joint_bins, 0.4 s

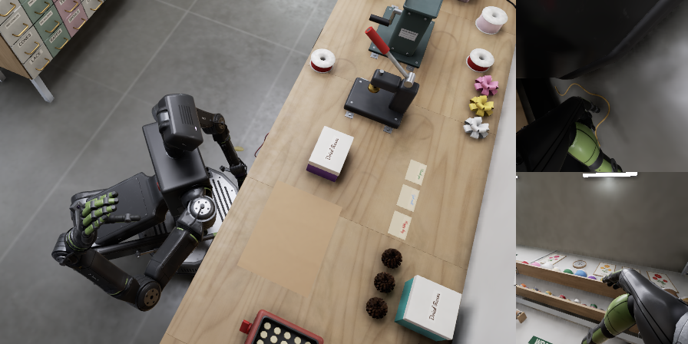R joints 84 140 34 89 118 -66 18, -139 -317 1194, 97 -16 19, -17 11 98, 96, tips 15 -12 123, 21 106 124, 4 106 125, -13 107 122, -28 104 102. L joints 37 13 -120 47 25 -13 -31, 352 122 42, 60 23 -77, 39 76 53, 71, tips 15 12 123, 14 -103 124, 6 -43 74, -10 -41 66, -21 -39 60. Torso joints 6. Camera -5 -720 2062, 19 40 -90, 93 -35 4

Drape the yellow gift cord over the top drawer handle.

128 128 128 128 128 128 128 255 128 128 128 128 128 128 128 128 128 128 128 128 128 128 128 128 128 128 127 129 128 128 213 128 128 128 130 125 126 128 128 128 128 128 128 128 128 128 128
